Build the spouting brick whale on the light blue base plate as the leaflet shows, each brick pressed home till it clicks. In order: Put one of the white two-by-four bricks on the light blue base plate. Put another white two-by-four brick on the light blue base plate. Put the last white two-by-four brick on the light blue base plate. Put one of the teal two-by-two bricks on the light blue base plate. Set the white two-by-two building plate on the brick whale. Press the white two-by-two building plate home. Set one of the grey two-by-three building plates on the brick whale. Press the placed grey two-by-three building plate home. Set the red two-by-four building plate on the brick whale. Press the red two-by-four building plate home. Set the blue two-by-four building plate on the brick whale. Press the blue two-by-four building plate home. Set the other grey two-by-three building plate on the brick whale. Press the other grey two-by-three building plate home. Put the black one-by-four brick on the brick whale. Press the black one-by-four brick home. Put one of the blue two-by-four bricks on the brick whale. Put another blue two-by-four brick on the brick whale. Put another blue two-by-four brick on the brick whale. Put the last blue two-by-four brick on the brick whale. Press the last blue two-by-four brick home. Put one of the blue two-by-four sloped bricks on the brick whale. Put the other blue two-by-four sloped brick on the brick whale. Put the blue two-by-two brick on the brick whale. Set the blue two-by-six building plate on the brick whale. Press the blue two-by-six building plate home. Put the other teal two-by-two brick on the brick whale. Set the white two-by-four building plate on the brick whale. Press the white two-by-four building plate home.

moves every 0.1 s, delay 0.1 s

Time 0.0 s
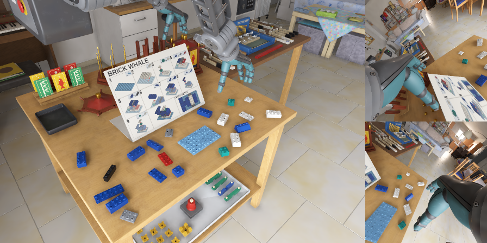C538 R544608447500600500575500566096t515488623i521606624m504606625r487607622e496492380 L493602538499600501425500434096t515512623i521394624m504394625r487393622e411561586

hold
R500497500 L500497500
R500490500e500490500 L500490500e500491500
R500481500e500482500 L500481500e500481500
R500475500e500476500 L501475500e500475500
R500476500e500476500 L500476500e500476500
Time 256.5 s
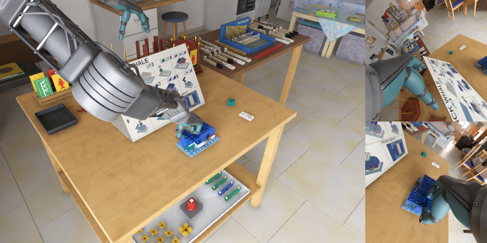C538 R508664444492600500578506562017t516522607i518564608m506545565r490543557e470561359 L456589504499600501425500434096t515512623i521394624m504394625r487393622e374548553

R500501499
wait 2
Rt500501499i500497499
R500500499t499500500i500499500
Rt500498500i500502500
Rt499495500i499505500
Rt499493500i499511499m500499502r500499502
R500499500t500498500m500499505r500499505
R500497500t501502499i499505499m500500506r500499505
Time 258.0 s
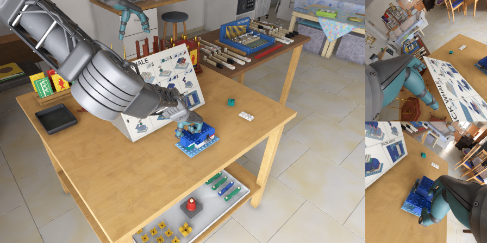C538 R508662443492600500578506562025t516519606i516575607m506544573r490540565e470559358 L456589504499600501425500434096t515512623i521394624m504394625r487393622e374548553

hold
hold
hold
R499500500500499499500t502511500i501488500
R499500499500498498500
R498500499500497497500i501488500
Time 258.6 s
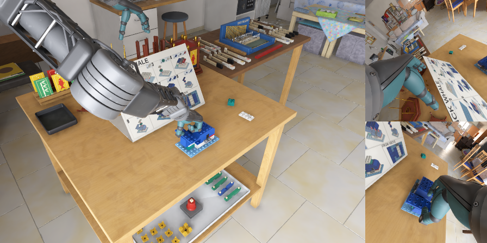C538 R508661443493600500577505563017t517525606i517569608m506544574r490540566e470558358 L456589504499600501425500434096t515512623i521394624m504394625r487393622e374548553

R499500499500497497500t501506500i501495500
R499500500500498497500t500504500
R500500499500498497500t499498499i501495498m500500499r500500499
R499501499500498497500t500497500i500499500m500499500r500499500
R499501499500497497500t500500499i500497499r500499500
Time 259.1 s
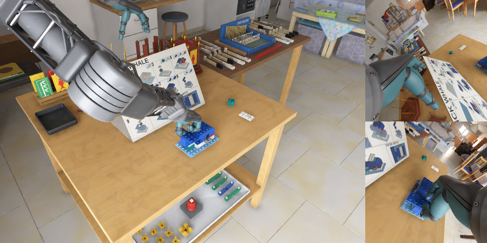C538 R508661443498600500575501566005t517531606i519559607m506544574r490540566e469559357 L456589504499600501425500434096t515512623i521394624m504394625r487393622e374548553

R499503500t501510496i501492496m500500498r500500498
R500505500t500502500i500499500m500501500r500501500
R499508499501500499500t500500502i499504502
R498510498
R495513497r500500501
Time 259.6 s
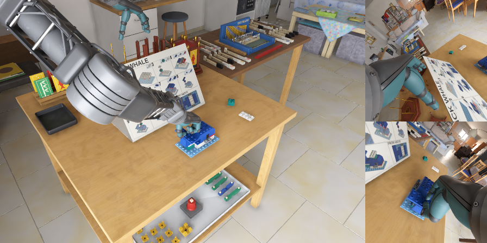C538 R508663443501600501573498568001t518535605i518558607m506544574r490541566e468560356 L456589504499600501425500434096t515512623i521394624m504394625r487393622e374548553

R494516497499500501500
R495515495499500500500t500497503i499503502
R495515495t500496504i499503503
R494515494501500498500i499504504
R495514495t500495505
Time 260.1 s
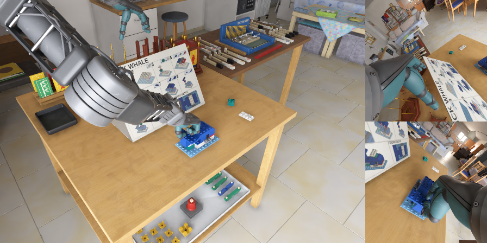C538 R508664443502600502573497568001t518536603i519559605m506544574r490541566e467561356 L456589504499600501425500434096t515512623i521394624m504394625r487393622e374548553

R496508497t500495506
R499499499498501503500t500495505
R500483501497501503500t500499503i500500501m500499499r500500499
R501470502498500503500t501504499i501496498m500500497r500500497
R502473502t500500499i500499500m500500501r500499500
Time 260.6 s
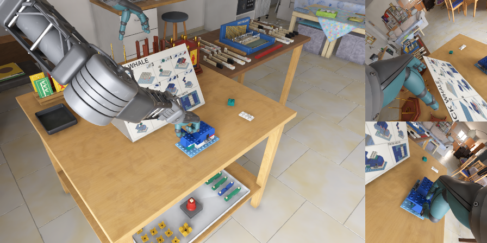C538 R507660443502600501574498568003t518534607i518560608m506544574r490541566e468560355 L456589504499600501425500434096t515512623i521394624m504394625r487393622e374548553

Rt500498501m500500501r500500501
hold
Ri500501500
Rt500499500
Ri500501501
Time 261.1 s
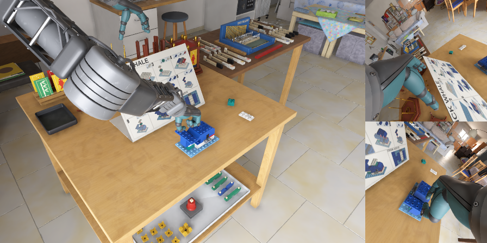C538 R508655443500600500573499568003t518534607i518560608m506544574r490540566e469555354 L456589504499600501425500434096t515512623i521394624m504394625r487393622e374548553

Rt500495506i499507508m499500507
Rt500482515i500522516m499506525 L500500500
Rt499467517i503536515m498530545
Rt499466510i505535506m502552541
Rt499473502i502516501m502556525
Rt498486498i502507499m500536505
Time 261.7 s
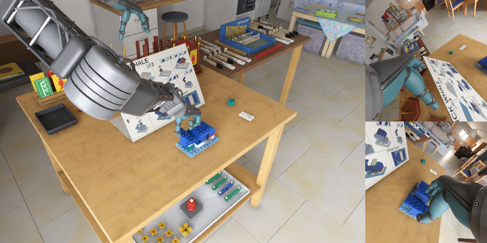C538 R508655443500600500573499568067t517502625i521598626m506570620r490540566e469555354 L456589504499600501425500434096t515512623i521394624m504394625r487393622e374548553

Ri502503500m500516500
hold
hold
R502495508500503500500t500511502i500492501m500491500
R504491516500507500500t500515502i500488501m500488500
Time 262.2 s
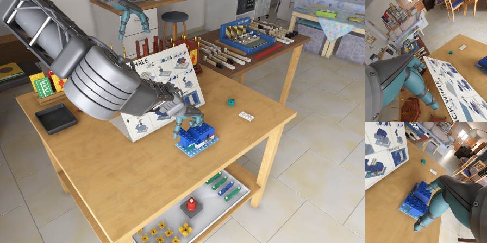C538 R508655443500600500573499568096t515488623i524604625m506606625r490540566e469555354 L456589504499600501425500434096t515512623i521394624m504394625r487393622e374548553

R506491526500515500500t500514501i500491500m500489500
R507497530500522500500t500509500i500496498m500488500
R507502533500527500500t500508500i500494499m500488500
R507503533499527500500t500510500i500490500m500488500
R508503532499527500500t500504500i500489500m500495500
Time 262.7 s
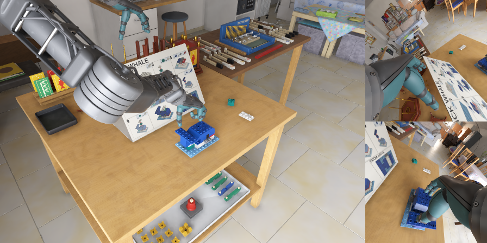C538 R511653455500600501589500545067t515507625i524590626m506588625r490540566e469565363 L456589504499600501425500434096t515512623i521394624m504394625r487393622e374548553

R509503533499527500500t500502500i500496500m500495500e496528547
R508504533500527500500t500502500i500496500e495524550
R508503533500526499500m500497500
R507503532499524499500t500503500
R506504532499521500500t500506499i500496499m500496499r500500499
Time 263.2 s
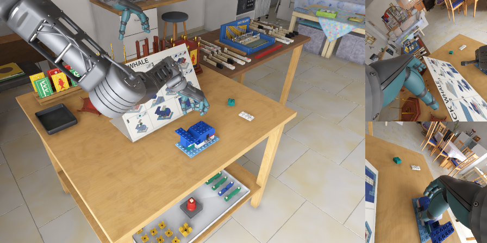C538 R515654471500600500600500500051t515513625i524579626m506579626r490540566e466579386 L456589504499600501425500434096t515512623i521394624m504394625r487393622e374548553

R506503528500513500500t500500499i500499500m500499500r500499500
R505502521500506500500t500500499
R503501511t500498500m500502500
hold
Rr500501500
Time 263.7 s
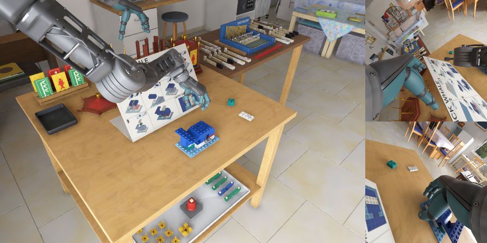C538 R517655483500600500598500479047t515515624i524578626m506578625r490540566e463582405 L456589504499600501425500434096t515512623i521394624m504394625r487393622e374548553

hold
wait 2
B501500500
B507501500
B519501500
B533500500
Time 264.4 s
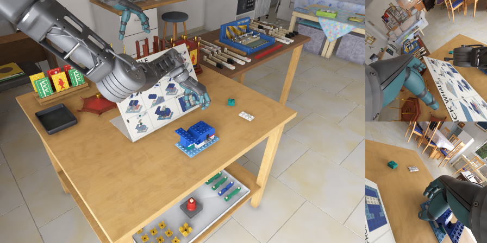C538 R517656484500600500598500480048t515515624i524578626m506579625r490540566e463582406 L456589504499600500425500434096t515512623i521394624m504394625r487393622e374548554

B547500500
B557500500
B564500500
B567500500
B567501499
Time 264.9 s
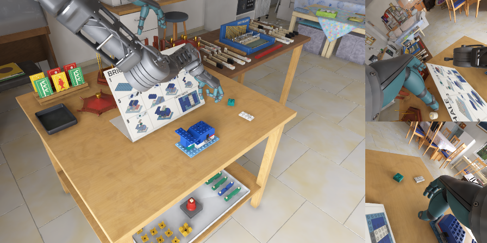C538 R535655499500600500598500480048t515515624i524578626m506579625r490540566e481582421 L474589520499600501425500434096t515512623i521394624m504394625r487393622e392548569

B564501500
B557500500
B547500500
B535500500
B521500500
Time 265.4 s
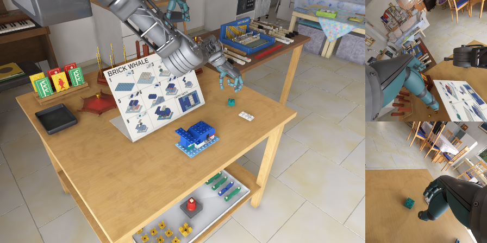C538 R559655520500600500598500479048t515515624i524578626m506579625r490541566e504582441 L497589540500600501425500434096t515512623i521394624m504394625r487393622e414548589

hold
hold
hold
hold
hold
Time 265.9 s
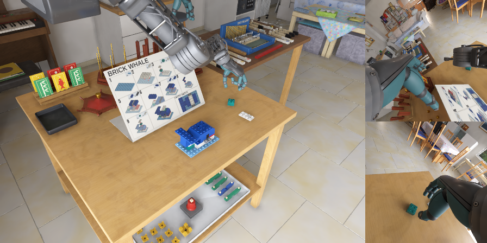C538 R561656522500600500598500479048t515515624i524578626m506579625r490541566e507582444 L500589543499600500425500434096t515512623i521394624m504394625r487393622e418548592

hold
hold
R500508500
R501517501
R500522501
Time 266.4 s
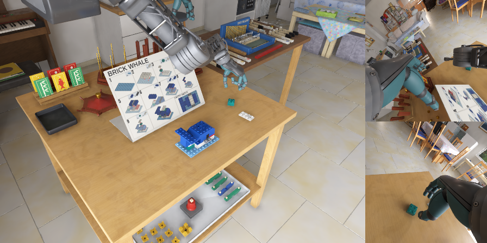C538 R562656523500600500598500479048t515515624i524578626m506579625r490541566e507582445 L501589543499600501425500434096t515512623i521394624m504394625r487393622e418548592

R500521501
R501521501
R501521501
R500518501
R500513500
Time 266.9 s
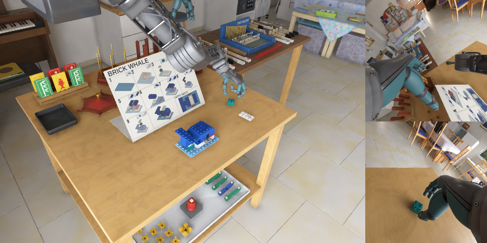C538 R562667523500600500598500479048t515515624i524578626m506579625r490541566e504584450 L501589543499600501425500434096t515512623i521394624m504394625r487393622e418548592

R500507500
hold
hold
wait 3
R500500499
hold
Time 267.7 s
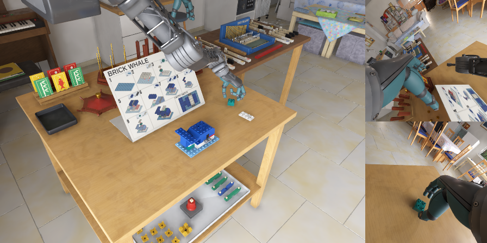C538 R563670524500600500598500479048t515515624i524578626m506579625r490541566e503584453 L501589543499600501425500434096t515512623i521394624m504394625r487393622e418548592

hold
hold
R500508501t500501500i500499499
R500516502t500508499i500495499m500497499r500500499
R500517503t500503500i500498500m500497500r500499500
R500512502t501510499i500495500m500495500r500500499
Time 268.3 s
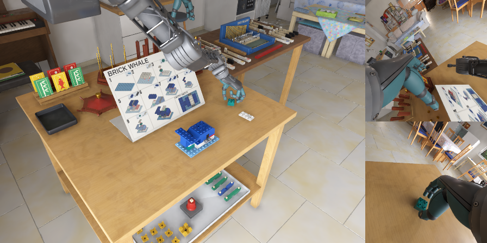C538 R563674524500600500598500479042t515519624i524575625m506577625r490541566e502584455 L501589543499600501425500434096t515512623i521394624m504394625r487393622e418548592

Rt500499501i500501501m500499501r500500501
Ri500501500
R500500500
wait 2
Rt500506500i500495500m500495500
hold
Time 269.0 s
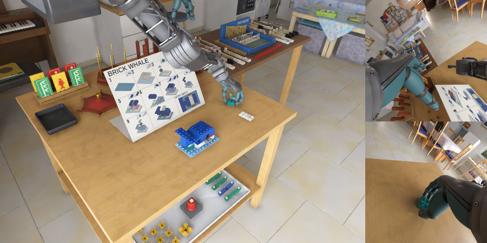C538 R563677524500600500598500479041t515519625i524575625m506575625r490540566e501584458 L501589543499600501425500434096t515512623i521394624m504394625r487393622e418548592

Rt500506500i500495500m500495500
Rt500505500i500495500m500495500
Rt500505500i500495500m500495500
Rt500502499i500499500m500499499
Rt500506498i500499499m500499498r500500498
Rm500499499r500500497
